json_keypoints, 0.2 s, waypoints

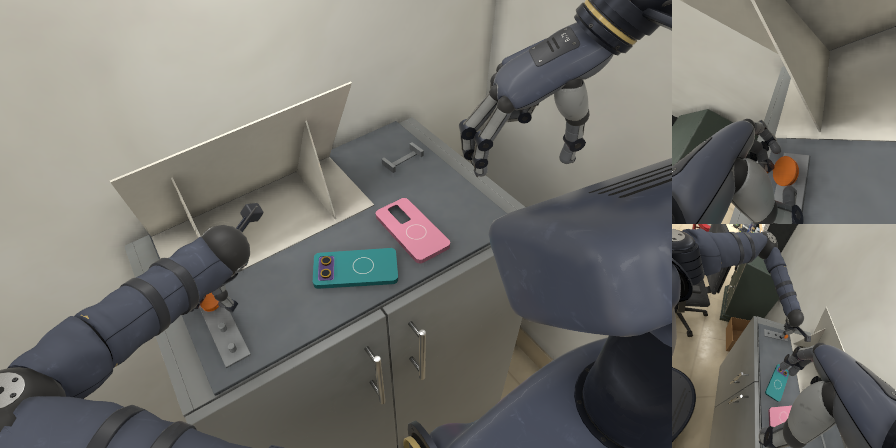R 307 -80 368, 0 -1 -100, 37 93 -1, 77, tips 15 1 124, 24 93 125, 6 93 126, -10 40 66, -22 39 59. L 549 328 27, -1 0 -100, -70 -72 1, 28, tips 16 -17 107, 16 -77 108, 7 -44 75, -10 -40 66, -21 -39 60. Base. Camera -39 222 739, 67 -16 -72, -35 -93 -12
{"right": {"points": [307.3, -78.7, 488.0, 289.5, -124.9, 368.3, 325.2, -34.3, 367.7], "thumb": [15.3, 0.6, 124.3], "index": [24.1, 92.8, 125.4], "middle": [6.0, 93.0, 125.5], "ring": [-9.6, 40.5, 66.0], "little": [-21.5, 39.2, 59.4]}, "left": {"points": [549.7, 328.5, 146.6, 532.0, 310.6, 26.8, 565.8, 345.4, 26.4], "thumb": [16.3, -16.8, 106.9], "index": [16.4, -76.8, 107.8], "middle": [6.6, -43.7, 74.6], "ring": [-9.6, -40.2, 65.8], "little": [-21.5, -38.9, 59.6]}, "base": [0.0, 0.0, 0.000]}

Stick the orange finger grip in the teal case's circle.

{"right": {"points": [307.3, -78.7, 487.9, 289.5, -124.7, 368.2, 325.2, -34.3, 367.6], "thumb": [15.3, 1.0, 124.3], "index": [24.0, 92.3, 125.4], "middle": [5.9, 92.4, 125.6], "ring": [-9.6, 40.5, 66.1], "little": [-21.4, 39.2, 59.4]}, "left": {"points": [549.7, 328.6, 146.9, 533.6, 312.2, 27.0, 564.3, 343.8, 26.7], "thumb": [16.3, -21.8, 106.9], "index": [16.4, -72.8, 107.8], "middle": [6.6, -43.7, 74.7], "little": [-21.2, -39.0, 59.0]}, "base": [-0.1, 0.0, 0.000]}
